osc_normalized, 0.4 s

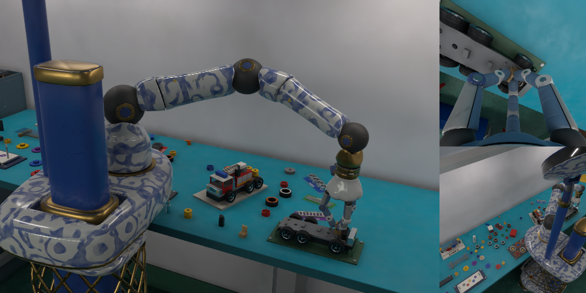R 142 -581 68, 2 3 -100, -8 -100 -3, 5, tips 0 -14 145, 7 5 145, -7 5 145. Base. Camera -1038 -637 757, 88 29 -39, 33 -94 2

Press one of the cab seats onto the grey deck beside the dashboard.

[0.002, 0.003, 0.002, 0.000, 0.000, 0.000, 0.65, 0.000, -0.062, 0.009, 0.064, 0.027, 0.010, -0.063, 0.027, 0.010, 0.000, 0.000, 0.000]
